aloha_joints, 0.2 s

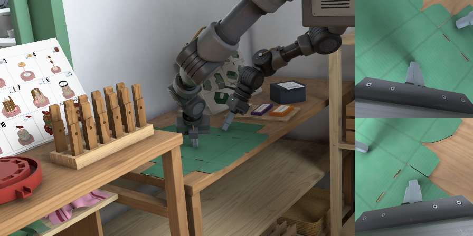R joints 34 18 -47 55 -39 -23 31, 601 -138 748, 37 41 -84, 74 -67 0, 0. L joints 48 12 -83 52 -30 -13 55, 599 56 748, 33 -42 -85, -80 -60 -1, 0. Torso joints 862. Base. Camera -420 1337 1331, 62 -73 -28, -78 -62 -10
[0.843, 0.216, -1.447, 0.908, -0.524, -0.231, 0.961, 0.00, 0.600, 0.308, -0.824, 0.967, -0.676, -0.403, 0.541, 0.00, 0.862, 0.000, 0.000, 0.000]

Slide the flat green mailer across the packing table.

[0.841, 0.202, -1.458, 0.893, -0.532, -0.216, 0.944, 0.00, 0.594, 0.317, -0.832, 0.968, -0.684, -0.401, 0.530, 0.00, 0.861, 0.000, 0.000, 0.000]
